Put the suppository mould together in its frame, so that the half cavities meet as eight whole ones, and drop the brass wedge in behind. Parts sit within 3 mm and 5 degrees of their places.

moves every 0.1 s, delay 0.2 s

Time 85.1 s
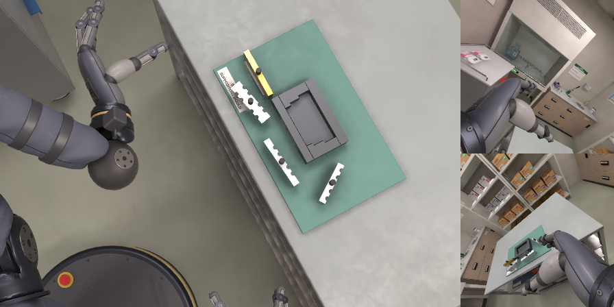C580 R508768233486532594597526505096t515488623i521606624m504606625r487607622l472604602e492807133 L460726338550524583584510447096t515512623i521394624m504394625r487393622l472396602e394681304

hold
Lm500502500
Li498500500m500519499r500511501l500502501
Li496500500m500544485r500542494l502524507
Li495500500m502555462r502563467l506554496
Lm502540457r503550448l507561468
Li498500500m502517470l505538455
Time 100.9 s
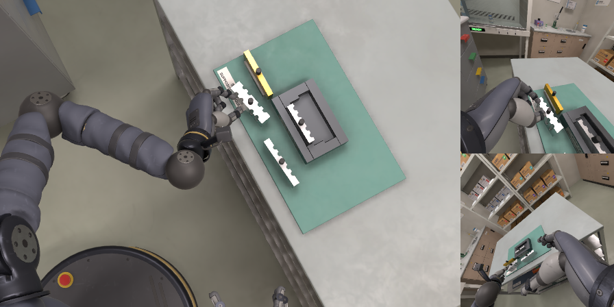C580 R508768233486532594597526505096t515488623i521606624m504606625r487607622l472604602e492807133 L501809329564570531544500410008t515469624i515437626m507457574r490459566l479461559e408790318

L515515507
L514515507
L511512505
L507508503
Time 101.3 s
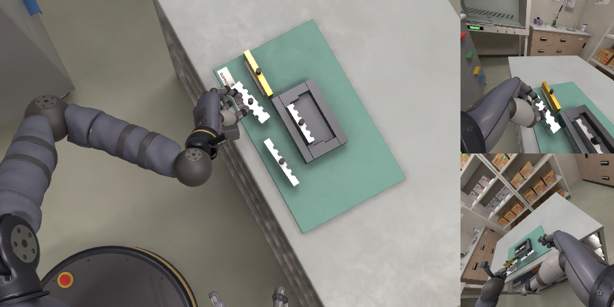C580 R508768233486532594597526505096t515488623i521606624m504606625r487607622l472604602e492807133 L506813331564570531544500410008t515469624i515437626m507457574r490459566l479461559e411792316

Lt499496500i500505500
L501502501t500495500i501506500
Lt500495500i501507500
Li501507500
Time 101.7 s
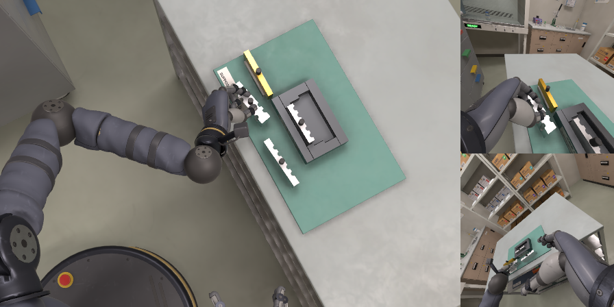C580 R508768233486532594597526505096t515488623i521606624m504606625r487607622l472604602e492807133 L509817333564570531543500410006t515469625i515438626m507457574r490459566l479461559e413794315

Lt500497499i500504499
Lt500491497i501509496m500500498r500500499l500500499
Lt501486495i502513494m500500497r500500497l501500497
Lt502484494i503514493m500500497
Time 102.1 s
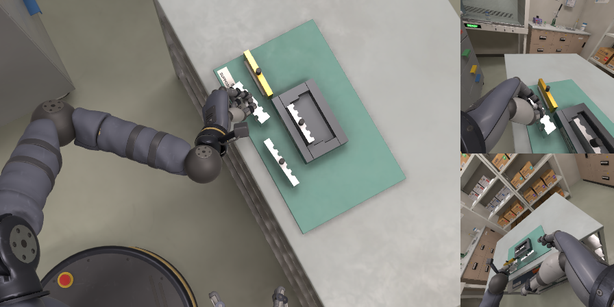C580 R508768233486532594597526505096t515488623i521606624m504606625r487607622l472604602e492807133 L509817333564570531544500410001t515466625i516443627m507457574r490459566l479461559e413794315

L500496500t502486495i503513494m500500497r500500497l501499497e501497503
L500490499m500500497r500500497l501500497e502495504
L503478499500500499500m500500497l500500498e505494504
L507469498499501499500t502488496i501514495m500500497r500500497l500500498e510493504
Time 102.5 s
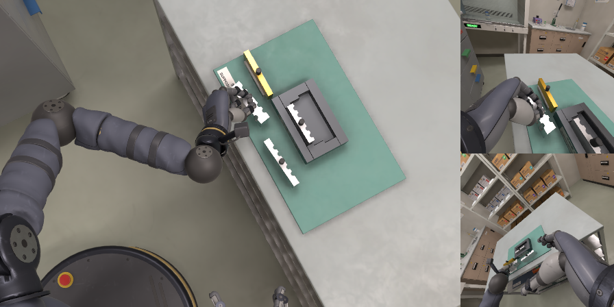C580 R508768233486532594597526505096t515488623i521606624m504606625r487607622l472604602e492807133 L509817333564571531543500410000t515464624i517443626m507456571r490460563l479461556e413794315

L518463496498503499500e520493503
L530463494496506499500m500500497r500499497l500499498e530494500
L542468491494508499500e538495495
L549476490493509498500m500500497r500499498l500499498e541495492
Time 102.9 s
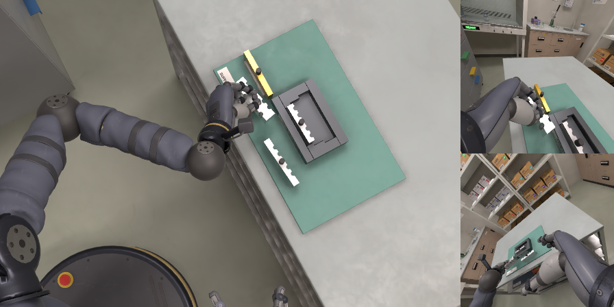C580 R508768233486532594597526505096t515488623i521606624m504606625r487607622l472604602e492807133 L515803332566570527541497409000t515464624i516443626m507456567r490460559l479460553e422790316

L547486490494509498500e537496490
L540495491495508499500e530497490
L529503494496506499500m500499499r500499499l500499499e519499491
L518509496497503499500e510501494
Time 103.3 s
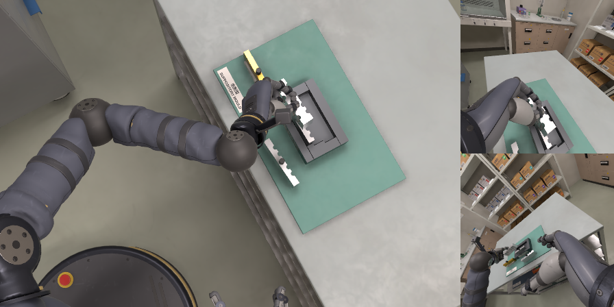C580 R508768233486532594596526505096t515488623i521606624m504606625r487607622l472604602e492807133 L535795327570571512528488405000t515464624i516443626m507456564r490459557l478459551e438789312

L508511498
L502510499500501500500
L499507500
L498506500
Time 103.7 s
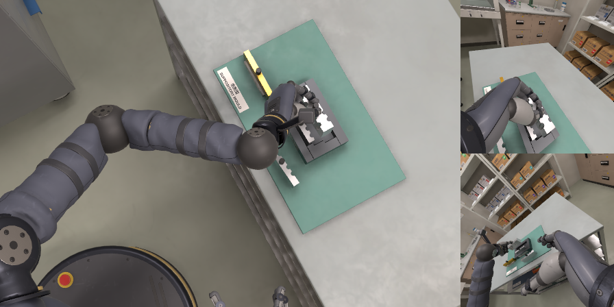C580 R508768233486532594597526505096t515488623i521606624m504606625r487607622l472604602e492807133 L542798326570571506525484404000t514464624i516443626m507455563r490458556l478458551e441789311

L499503500
hold
hold
hold
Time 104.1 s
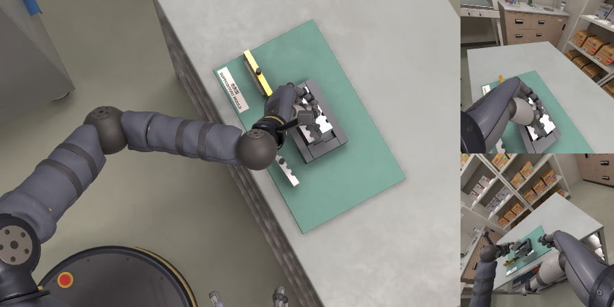C580 R508768233486532594597526505096t515488623i521606624m504606625r487607622l472604602e492807133 L542801326570571506524484404000t514464624i516443626m507455563r490458556l478458551e440790310

hold
Lt503488497r499499500
hold
hold
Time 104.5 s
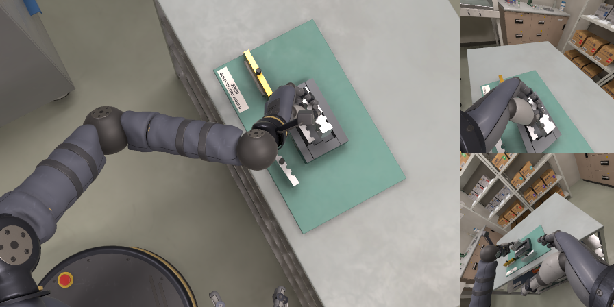C580 R508768233486532594597526505096t515488623i521606624m504606625r487607622l472604602e492807133 L542801326570571506524484404000t514464624i516443626m507455563r490458556l478458551e440790310

hold
L500500499
L500502500499500500500
L500505500498501500500
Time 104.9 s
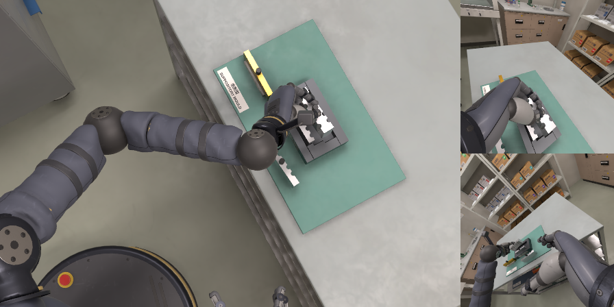C580 R508768233486532594597526505096t515488623i521606624m504606625r487607622l472604602e492807133 L542801326570571506524484404001t515465624i516443626m507455563r490457556l478458551e440790310

L500506500497501499500
L499508500497501499500
L499508500
L499508499499500500500
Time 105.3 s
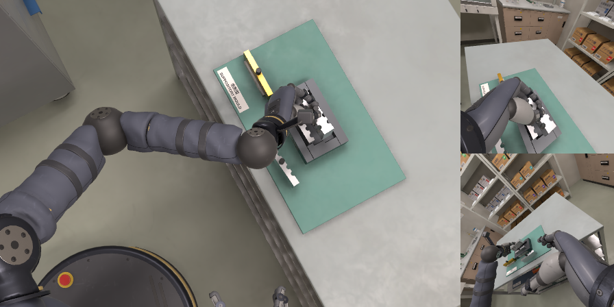C580 R508768233486532594596526505096t515488623i521606624m504606625r487607622l472604602e492807133 L543803326571571503523482404001t515465624i516443626m507455563r490457556l478458551e439791310

L499507499
L499506499
L499505499
L499504500503500502500
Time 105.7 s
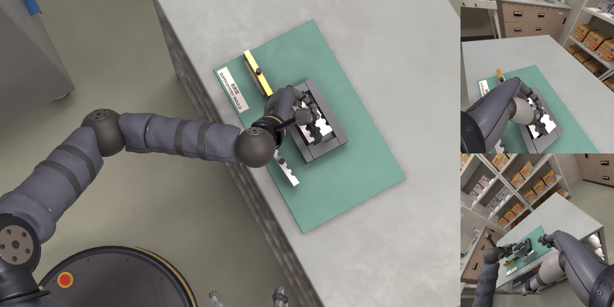C580 R508768233486532594596526505096t515488623i521606624m504606625r487607622l472604602e492807133 L542808325571571502523480405001t515465624i516443626m507455563r490457556l478458551e437793309

L499502500506500503500
L500501500507501504500
L500501499507501504500
L500502498505500503500
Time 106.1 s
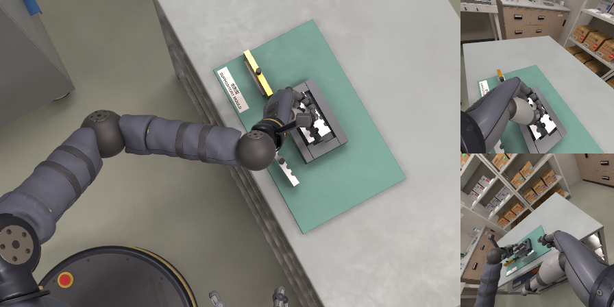C580 R508768233486532594597526505096t515488623i521606624m504606625r487607622l472604602e492807133 L542809326569572505523484404001t515465624i516443626m507455563r490457556l478458551e438793309

L500503498503500502500
L499503498
L498503497501500500500
L497504496
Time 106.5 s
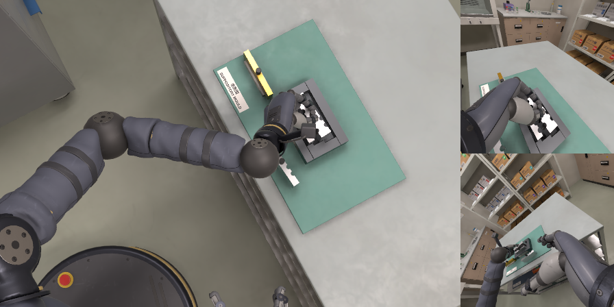C580 R508768233486532594597526505096t515488623i521606624m504606625r487607622l472604602e492807133 L542811325566575510523493403001t516465625i516444626m507455563r490457556l478458551e439793308

L498505496
L499505496
L500506496500501500500
L500507496
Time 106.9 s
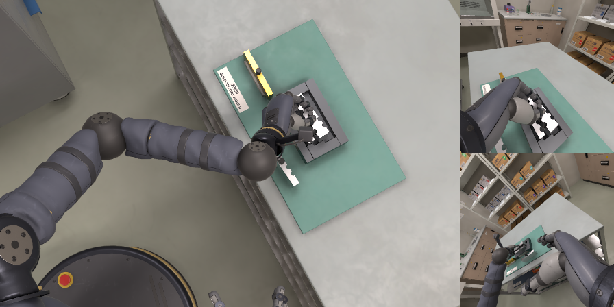C580 R508768233486532594597526506096t515488623i521606624m504606625r487607622l472604602e492807133 L541811325566574511523494403000t516464624i516443626m507455563r490457556l478458551e438794308

L501508497
hold
hold
Lt500493497i502510496
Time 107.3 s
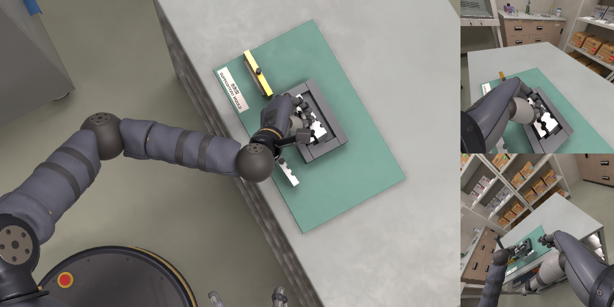C580 R508768233486532594597526506096t515488623i521606624m504606625r487607622l472604602e492807133 L540812324566574511522494403000t517463624i516443626m507455563r490457556l478458551e437794308

L502505497t500498499i500504499
Lt500501500i500499500
L501503497t500503500i500498500
L501501497t500504501i500497500e501498502
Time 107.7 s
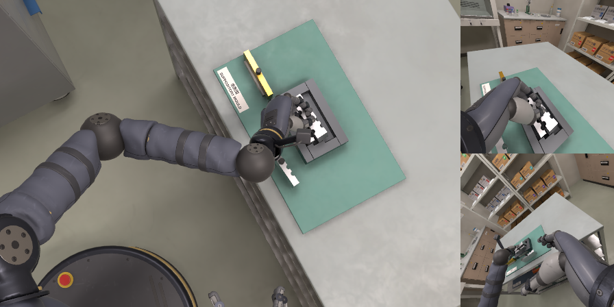C580 R508768233486532594597526505096t515488623i521606624m504606625r487607622l472604602e492807133 L541812324566574511522494403000t517463624i516442626m507455563r490457556l478458551e437794308

L501498499t500505500i499497499e501496503
L500491501
L497483504t500502500
L491480510i500499500m500500502r500501502l500501501
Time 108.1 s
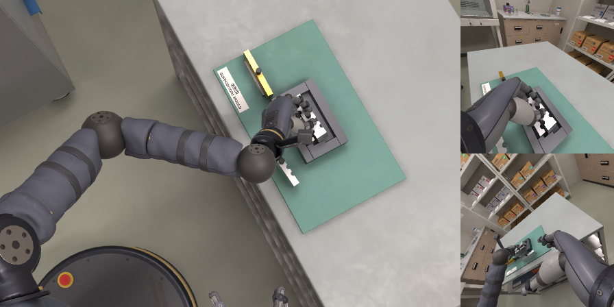C580 R508768233486532594597526505096t515488623i521606624m504606625r487607622l472604602e492807133 L541811324566575510522494403006t517467624i516438625m507455563r490457556l478458551e438793309

L487482517t499500500m500501504r500500503
L484486522t499500500r500500504l501502505
L482491525i500501500m500503505r500501503l501501504
L483495522t499501500m499500506r501503504l501501506e481491513
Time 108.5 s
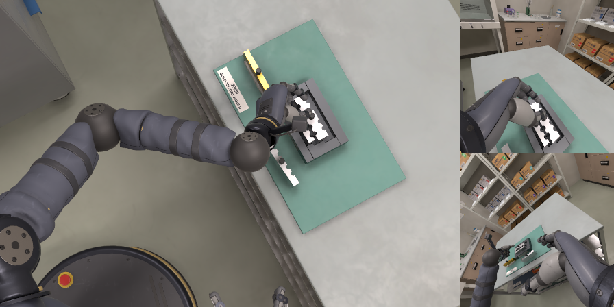C580 R508768233486532594597526505096t515488623i521606624m504606625r487607622l472604602e492807133 L537804329566574510522494403007t517468624i516437625m507456566r490458558l478459552e436791312

L487497517r500502504
L492499510m500499504r500501505l500500504
L496500505r500500502l500500502
Lm500500502r500500502
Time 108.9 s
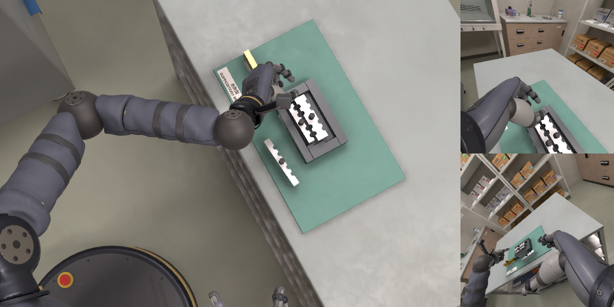C580 R508768233486532594597526505096t515488623i521606624m504606625r487607622l472604602e492807133 L530802338566574510522494403007t516469624i516437625m506457572r490460563l479461558e428787317

hold
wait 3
L501500498500499500500
L502500494500498500500
L504502487501496501500
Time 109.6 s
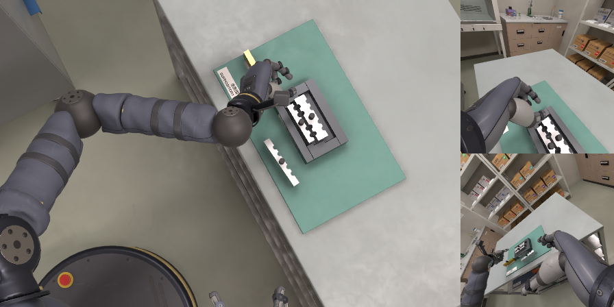C580 R508768233486532594597526505096t515488623i521606624m504606625r487607622l472604602e492807133 L530802338566574510522494403007t516469624i516437625m506457574r490460566l478461560e427787318

L505502480502495502500
L507502474502493503500
L508503471502492503500
L508503474502493503500e524504485
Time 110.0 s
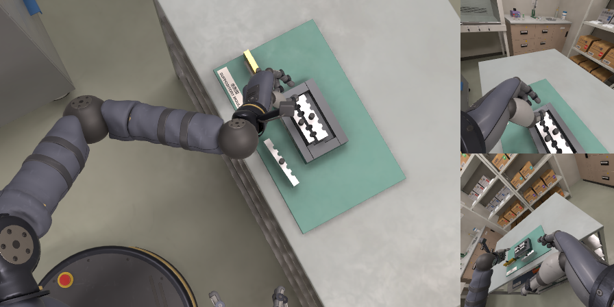C580 R508768233486532594597526505096t515488623i521606624m504606625r487607622l472604602e492807133 L531803333564575514527495404007t516469624i516437625m506457574r490460566l478461560e431789315

L506503480502495503500
L503501488501497502500
L501501494
L501500498500499500500
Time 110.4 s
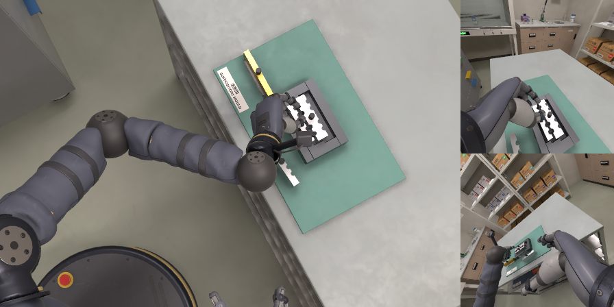C580 R508768233486532594597526505096t515488623i521606624m504606625r487607622l472604602e492807133 L534804323559577523537500407007t516469624i516437625m506457574r490460566l478461560e441791308

hold
L500500500
hold
hold
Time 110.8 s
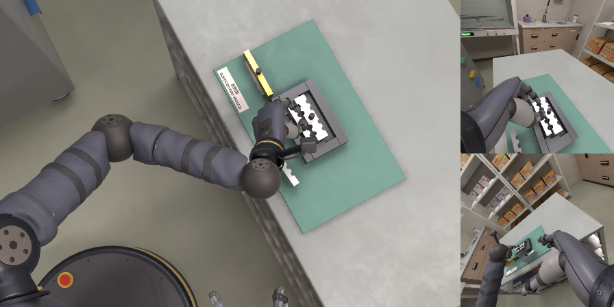C580 R508768233486532594597526505096t515488623i521606624m504606625r487607622l472604602e492807133 L535804321558578524538500408007t516469624i516437625m506457574r490460566l478461560e443792307

hold
L502503501
L505507502
L510513503
L513517504
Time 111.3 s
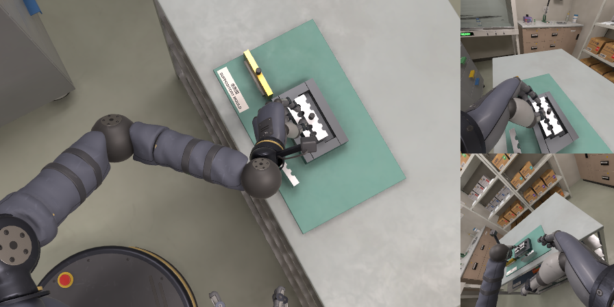C580 R508768233486532594597526505096t515488623i521606624m504606625r487607622l472604602e492807133 L535805322558578524538500408007t516469624i516437625m506457574r490460566l478461560e443792307

L513517505
L510513504
L506508502
L502504501t500497500i500503500
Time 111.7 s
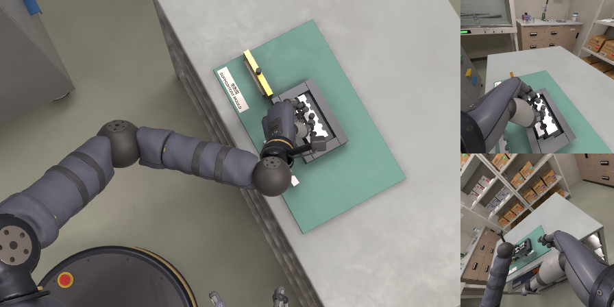C580 R508768233486532594597526505096t515488623i521606624m504606625r487607622l472604602e492807133 L540812324558578524538500408007t516469624i516437625m506457574r490460566l478461560e445793304

L501502500t500496500i500504500
L500501500i500504500
Lt499501500i500504500
Li500504500
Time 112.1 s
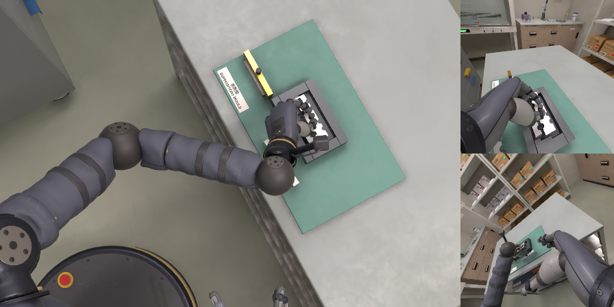C580 R508768233486532594597526505096t515488623i521606624m504606625r487607622l472604602e492807133 L542814324558578524538500408003t516467624i516440625m506457574r490460566l478461560e446793303

Lt500499500i500501500
Lt501493499i501505498m500500499r500500499l501500499
Lt501488497i502510496m500500497r500500497l501500497
L499499499499501501500t501486496i502513495
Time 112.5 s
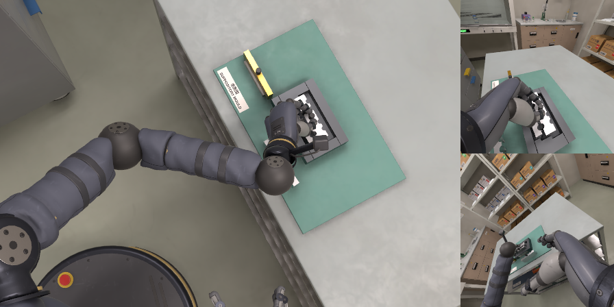C580 R508768233486532594597526505096t515488623i521606624m504606625r487607622l472604602e492807133 L541814324558578524538500408002t515467624i516443626m506457574r490460566l478461560e446793303

L498497499499501502500m500500497r500500497l501500497
L497496499498501503500t501486496i502513495m500500497r500500497l501500497
L497496499498501504500m500500497
L498498500498500503500m500500497r500500497l500500498
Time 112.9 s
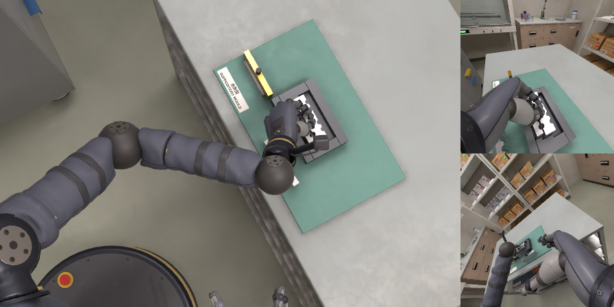C580 R508768233486532594597526505096t515488623i521606624m504606625r487607622l472604602e492807133 L541813324557579523537500407000t515465624i516444625m506456571r490460562l479461556e446793304

L499499500
L500500500m500500497r500499497l500500498
L500501500
L499501499m500500497l500499498
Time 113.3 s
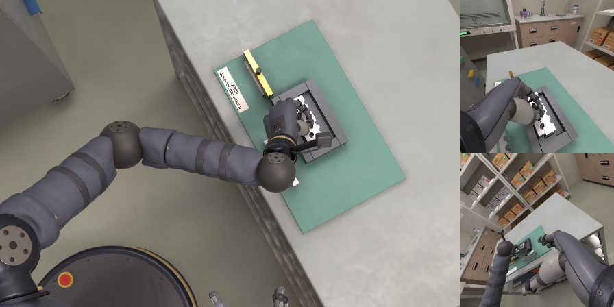C580 R508768233486532594597526505096t515488623i521606624m504606625r487607622l472604602e492807133 L540813324554582520537499407000t515465624i516444625m506456567r490460559l479461553e447793304

hold
Lt502487495m500499498r499499499l500499499
hold
L500500500t501490497i501510497r500499499l500499500
L500499500t500497499i500503499m500501500r501500500l501500500
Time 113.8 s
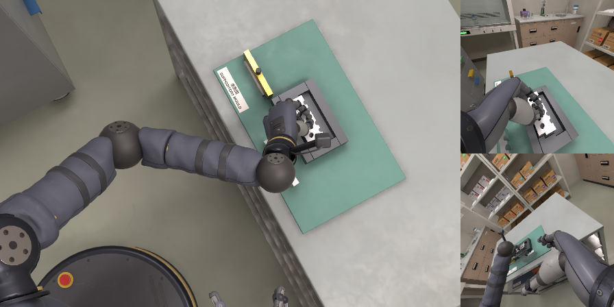C580 R508768233486532594597526505096t515488623i521606624m504606625r487607622l472604602e492807133 L540814323554582520537499407000t515465624i516444625m506455564r490459557l478460551e446793304

Lt500501500i500499500m500501501l500501500
L500498500t500502500i500498500r500501501l500501500
Lt500503500i500497500
L500496500
L500493500500501500500i499498500m500500501r500500501l500500501e500495505
L499488499500505501500i499498500m500500502r500500502
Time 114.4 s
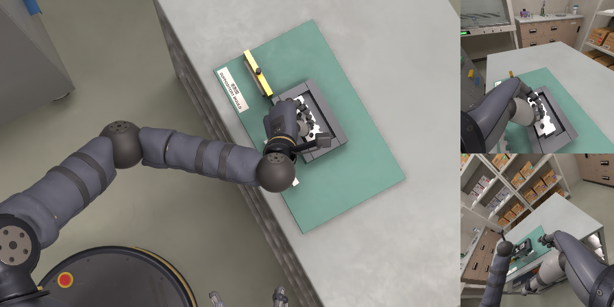C580 R508768233486532594597526505096t515488623i521606624m504606625r487607622l472604602e492807133 L540813323554582520537499407004t515468624i516441625m507456565r491459557l478460551e447793304

L498484499500509501500m500502504r500499504l501501505
L497483498500516501500i500498500m500500507r500500504l501501504
L496486497500522502500
L496491496500525502500r500500502l500500502
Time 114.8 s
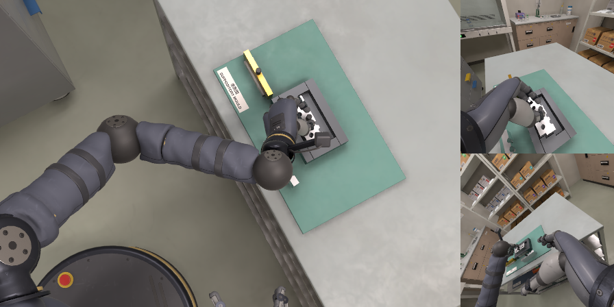C580 R508768233486532594596526505096t515488623i521606624m504606625r487607622l472604602e492807133 L540808323555582517531499405006t515469624i515439625m507457567r491459560l478460553e445790307

L496495495500527502500m500500502r499500502
L496498495500528502500m500500502l500500502e473488520
L497499495500528502500r500500502e475486519
L497500496500527502500r500500502l501500502e478486516
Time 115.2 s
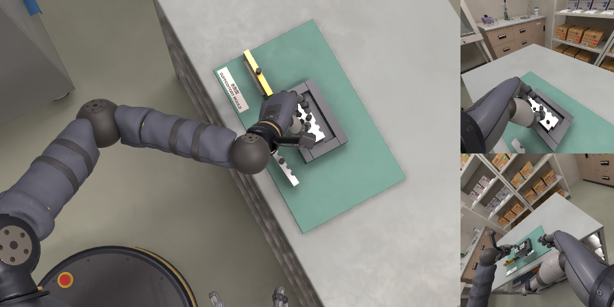C580 R508768233486532594597526506096t515488623i521606624m504606625r487607622l472604602e492807133 L538804320554584497495500400007t515469624i516437625m507456573r490459563l479461557e435787314

L497500495501528502500e481486513
L498500495501528502500l500500501e484485512
L498500495501528502500
L497499495501527502500
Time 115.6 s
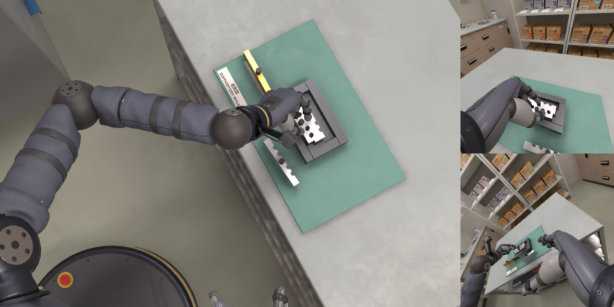C580 R508768233486532594597526506096t515488623i521606624m504606625r487607622l472604602e492807133 L537804317544586474450500414007t515469624i516437625m507456574r490459566l479461559e424780323

L498499494502527501500
L498500494502528501500
L498500494502528501500
L498499494502528501500
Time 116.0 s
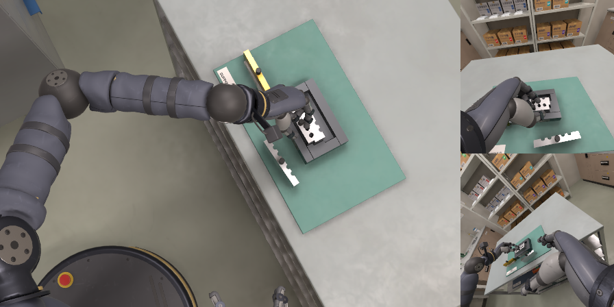C580 R508768233486532594597526505096t515488623i521606624m504606625r487607622l472604602e492807133 L535804314530587462423500437007t515469624i516437625m507456574r490459566l478461560e422776325

L498500493502528501500
L498499493502528500500
L498499492502528500500
L498500492503528500500
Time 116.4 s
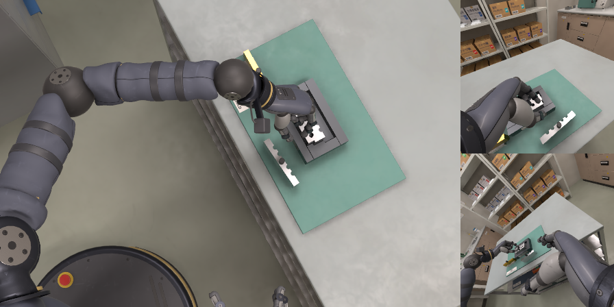C580 R508768233486532594597526505096t515488623i521606624m504606625r487607622l472604602e492807133 L533804311509589456402499478007t515469624i516437625m507456574r490459566l478461560e427774325

L498500492503528499500
L498500492503528499500
L498501492502528499500
L498502492502527499500
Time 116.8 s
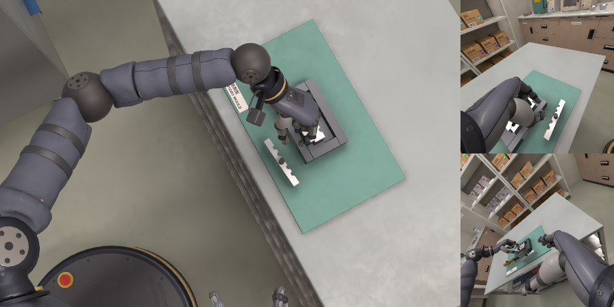C580 R508768233486532594597526505096t515488623i521606624m504606625r487607622l472604602e492807133 L532804308494591458401500515007t515469624i516437625m507456574r490459566l478461560e434774322

L497502493502525499500
L498502494502521499500
L499502496502515500500
L499502497501509500500
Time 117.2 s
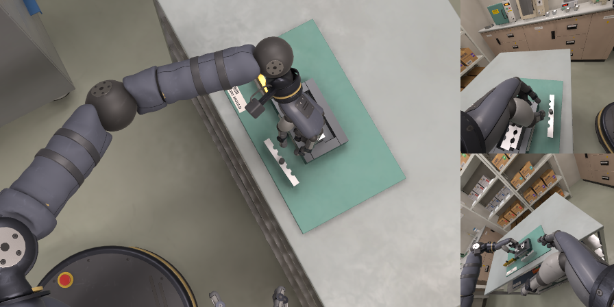C580 R508768233486532594597526505096t515488623i521606624m504606625r487607622l472604602e492807133 L531805305480592466415501552007t515469624i516437625m507456574r490459566l478461560e446773318

L499501499501505500500
hold
L500499500500500500500
hold
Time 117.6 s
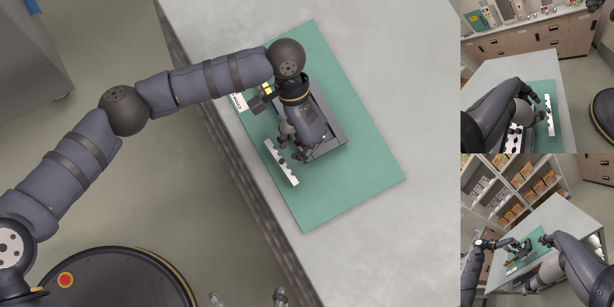C580 R508768233486532594597526505096t515488623i521606624m504606625r487607622l472604602e492807133 L530806304475593471425500566007t515469624i516437625m507456574r490459566l478461560e451771316

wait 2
L499504499
L498509497
L497515495
L496519493
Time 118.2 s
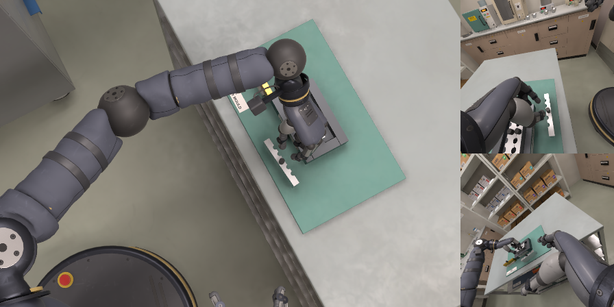C580 R508768233486532594597526505096t515488623i521606624m504606625r487607622l472604602e492807133 L530807304475593471425500566007t515469624i516437625m507456574r490459566l478461560e451772315

L496519493
L496516495
L498509497
L499504498t500496500i500504500
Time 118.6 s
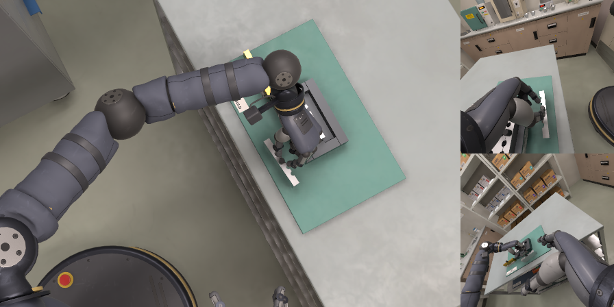C580 R508768233486532594597526505096t515488623i521606624m504606625r487607622l472604602e492807133 L528815301475592471424500566007t515469624i516437625m507456574r490459566l478461560e448776315

L499502499t500495500
Li500505500
L500501500t500501500i500505500
Lt500499500i500501500
